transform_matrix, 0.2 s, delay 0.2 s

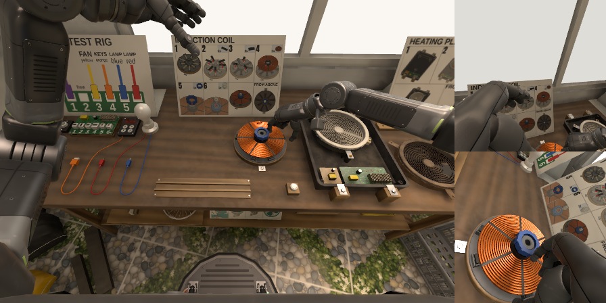R 533 -188 74, 0 0 -100, 48 88 0, 42, tips 15 8 124, 13 86 125, 7 43 74, -10 40 66, -21 39 59. L 492 59 422, 9 -73 -68, -99 1 -14, 96, tips 15 12 123, 21 -106 124, 4 -106 125, -13 -107 122, -28 -104 102. Base. Head 0 52. Camera 84 -1 586, 59 0 -81, 0 -100 0
right matrix: -0.878 0.479 0.002 0.533 0.479 0.878 0.000 -0.188 -0.002 0.001 -1.000 0.074; gripper: 0.042; thumb: 0.015 0.008 0.124; index: 0.013 0.086 0.125; middle: 0.007 0.043 0.074; ring: -0.010 0.040 0.066; little: -0.021 0.039 0.059
left matrix: -0.108 -0.990 0.092 0.492 -0.684 0.007 -0.730 0.059 0.722 -0.142 -0.678 0.422; gripper: 0.096; thumb: 0.015 0.012 0.123; index: 0.021 -0.106 0.124; middle: 0.004 -0.106 0.125; ring: -0.013 -0.107 0.122; little: -0.028 -0.104 0.102
base: 0.000 0.000 0.000
head: 0.000 0.907

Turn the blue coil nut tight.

right matrix: -0.921 0.389 0.003 0.503 0.389 0.921 0.002 -0.165 -0.002 0.003 -1.000 0.072; gripper: 0.040; index: 0.015 0.083 0.125
left matrix: -0.109 -0.990 0.093 0.491 -0.684 0.007 -0.730 0.058 0.721 -0.143 -0.678 0.422
